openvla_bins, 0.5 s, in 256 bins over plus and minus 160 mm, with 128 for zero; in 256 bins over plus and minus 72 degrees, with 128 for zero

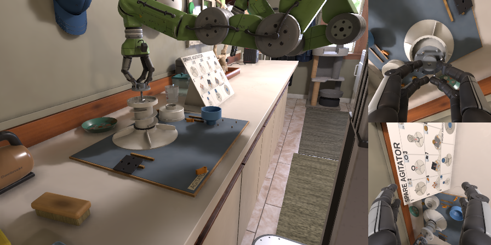R 176 -372 1159, -39 76 52, 79 56 -23, 126, tips 18 -74 147, 18 74 147, -18 74 147, -18 -74 147. L -166 -148 869, 2 94 35, -86 20 -47, 25, tips 18 20 147, 18 -21 147, -18 -7 143, -18 8 143. Base. Camera 1299, -3 -93 -36

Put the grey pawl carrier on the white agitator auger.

128 128 128 128 128 128 255 128 128 128 128 128 128 128 128 128 128 128 128 128 131 129 128 128 128 21 128 132 130 128 123 129 128 123 129 128 133 130 128 128 128
